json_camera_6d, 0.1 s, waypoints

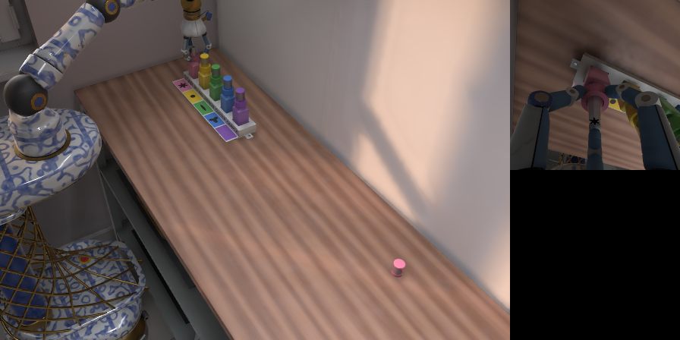R -217 -412 1889, -2 73 69, 45 62 -64, 32, tips 0 -23 145, 20 12 145, -21 12 146. Base. Camera 1110, 1 -73 -69
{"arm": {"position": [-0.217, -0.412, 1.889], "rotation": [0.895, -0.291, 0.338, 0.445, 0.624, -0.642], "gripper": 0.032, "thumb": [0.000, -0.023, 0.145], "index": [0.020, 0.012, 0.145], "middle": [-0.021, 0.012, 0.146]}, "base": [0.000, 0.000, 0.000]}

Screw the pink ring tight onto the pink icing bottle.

{"arm": {"position": [-0.216, -0.410, 1.890], "rotation": [0.977, 0.160, -0.139, -0.211, 0.668, -0.714], "gripper": 0.017, "thumb": [0.000, -0.002, 0.135], "index": [-0.007, -0.003, 0.129], "middle": [0.006, -0.002, 0.131]}, "base": [0.000, 0.001, 0.000]}
